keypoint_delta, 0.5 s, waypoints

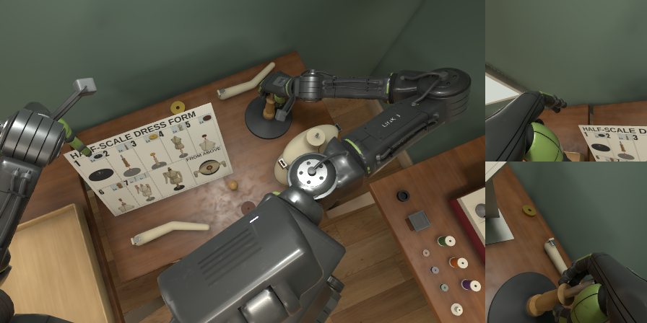R 79 967 458, 1 100 2, -77 -1 64, 26, tips 15 27 124, 24 68 125, 6 67 124, -9 42 57, -22 41 52. L -363 618 220, 0 100 0, 79 0 -61, 96, tips 15 12 123, 23 -106 124, 6 -106 125, -10 -40 66, -21 -39 59. Base. Camera 1109, -1 97 26, 100 1 0

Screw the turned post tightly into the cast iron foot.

R501501500511499511487500488t500498501i500500500m500501500r500499506l501498507 L500500500t500500500i500500500m500500500r500499500l501500500 B500500500
